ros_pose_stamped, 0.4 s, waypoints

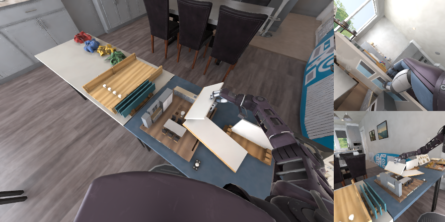R 553 -177 173, 26 59 -77, 28 71 64, 3, tips 13 31 104, 20 47 105, 5 46 105, -8 34 48, -18 35 43. Base. Head 10 58. Camera 119 9 673, 52 9 -85, 17 -98 0
pose: {position: {x: 0.5535, y: -0.1773, z: 0.1729}, orientation: {x: 0.179, y: 0.923, z: 0.333, w: 0.076}}
gripper: {position: 0.0031}
thumb: {thumb_x: 0.0129, thumb_y: 0.0308, thumb_z: 0.1041}
index: {index_x: 0.0200, index_y: 0.0466, index_z: 0.1047}
middle: {middle_x: 0.0048, middle_y: 0.0465, middle_z: 0.1049}
ring: {ring_x: -0.0084, ring_y: 0.0345, ring_z: 0.0478}
little: {little_x: -0.0179, little_y: 0.0346, little_z: 0.0430}
base: {forward: 0.0000, left: 0.0000, turn_left: 0.000}
head: {pan: 0.175, tilt: 1.011}

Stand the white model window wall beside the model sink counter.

pose: {position: {x: 0.5648, y: -0.1550, z: 0.1929}, orientation: {x: 0.183, y: 0.948, z: 0.252, w: 0.059}}
gripper: {position: 0.0005}
thumb: {thumb_x: 0.0148, thumb_y: 0.0492, thumb_z: 0.0966}
index: {index_x: 0.0185, index_y: 0.0393, index_z: 0.1018}
middle: {middle_x: 0.0049, middle_y: 0.0374, middle_z: 0.0999}
ring: {ring_x: -0.0090, ring_y: 0.0349, ring_z: 0.0474}
little: {little_x: -0.0175, little_y: 0.0336, little_z: 0.0437}
base: {forward: 0.0004, left: 0.0002, turn_left: 0.000}
head: {pan: 0.173, tilt: 1.011}
